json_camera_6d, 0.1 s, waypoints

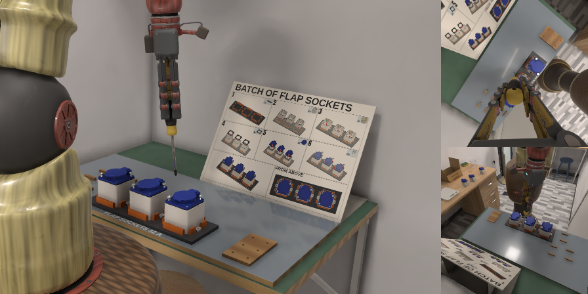R -113 -90 1196, 3 95 32, 7 31 -95, 31. Camera 559, 5 -95 -31
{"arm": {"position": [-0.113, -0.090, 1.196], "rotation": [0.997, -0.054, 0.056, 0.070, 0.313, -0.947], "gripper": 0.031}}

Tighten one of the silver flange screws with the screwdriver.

{"arm": {"position": [-0.221, -0.118, 1.194], "rotation": [0.898, -0.122, 0.423, 0.439, 0.299, -0.847], "gripper": 0.022}}
